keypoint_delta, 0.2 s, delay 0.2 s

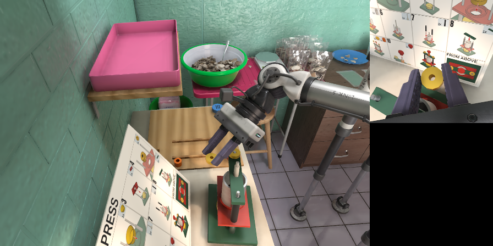R 44 449 395, -65 67 -37, -49 1 87, 28. Base. Camera 678, -3 65 76, 100 5 0

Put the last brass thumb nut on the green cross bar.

R534489425466501556497501548 B500500500
